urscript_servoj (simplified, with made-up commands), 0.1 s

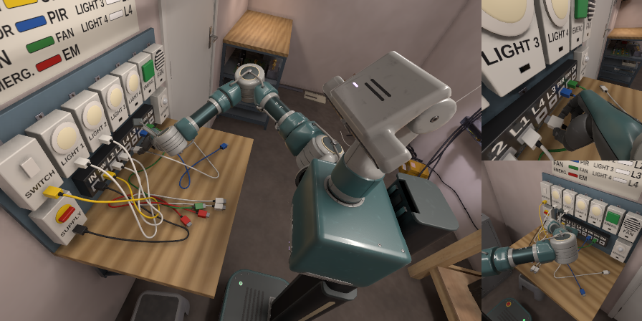R joints 103 47 -120 106 -140 78 -17, 642 -239 124, 61 15 -78, 23 -97 -1, 8, tips 15 32 124, 15 63 125, 7 45 62, -10 43 56, -22 42 51. Torso joints 701. Base. Camera 253 312 738, 3 -71 -71, -97 -19 15
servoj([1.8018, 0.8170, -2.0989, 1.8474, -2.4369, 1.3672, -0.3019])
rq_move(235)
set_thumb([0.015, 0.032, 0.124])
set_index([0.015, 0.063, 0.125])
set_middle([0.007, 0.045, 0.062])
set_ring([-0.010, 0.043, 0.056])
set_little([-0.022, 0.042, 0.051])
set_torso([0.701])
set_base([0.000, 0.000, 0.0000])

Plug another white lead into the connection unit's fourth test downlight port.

servoj([1.7949, 0.7996, -2.0931, 1.8273, -2.4237, 1.3836, -0.2887])
rq_move(255)
set_thumb([0.021, 0.063, 0.110])
set_index([0.021, 0.032, 0.111])
set_little([-0.021, 0.042, 0.052])
set_base([0.000, 0.000, 0.0002])
